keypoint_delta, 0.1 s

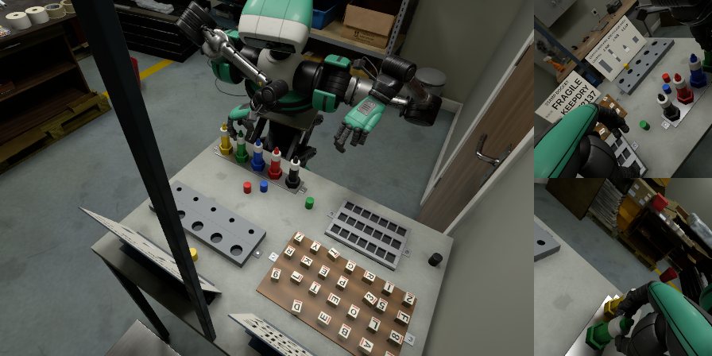R -63 673 777, 0 100 0, -90 0 44, 19, tips 8 30 123, 24 63 125, 7 66 125, -10 42 56, -22 41 51. L 246 576 655, 0 100 0, 77 0 64, 47, tips 15 -16 125, 24 -78 126, 7 -77 125, -10 -40 66, -21 -39 60. Base. Camera 1639, 2 75 67, 100 -3 0

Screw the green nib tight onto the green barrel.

R500500501486500503517500497t512525491i498489496m499487495r500500500l501500500 L500500500497500498504500504t500499500i500500500m500500500r500500499l500500500 B500500500
